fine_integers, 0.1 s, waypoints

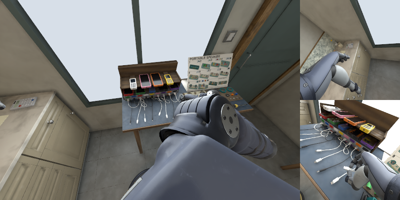R 185 -596 57, 16 30 -94, 92 -39 3, 1, tips 18 35 106, 18 57 108, 7 45 62, -10 43 56, -22 42 51. L 608 60 455, 0 0 -100, -100 0 0, 96, tips 15 12 123, 21 -106 124, 4 -106 125, -13 -107 122, -28 -104 102. Base. Head -53 50. Camera 97 -61 691, 39 -51 -76, -79 -61 0
18514,-59567,5652,-24447,-16296,-4526,107,1832,3498,10592,1833,5718,10808,666,4490,6249,-1009,4310,5553,-2194,4168,5086,60763,6007,45462,22215,-22209,-10,9600,1505,1197,12309,2111,-10564,12424,399,-10618,12530,-1255,-10691,12153,-2815,-10436,10223,0,0,0,-9172,8679

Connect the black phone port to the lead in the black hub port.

21808,-59235,6366,-27933,-11101,-5076,81,1931,4642,10025,2034,4514,10116,665,4389,6387,-1039,4255,5573,-2118,4064,5199,60770,6002,45414,22214,-22206,-5,9600,1504,1196,12309,2111,-10564,12424,399,-10617,12530,-1256,-10692,12154,-2816,-10435,10223,15,-17,-1,-9108,8667
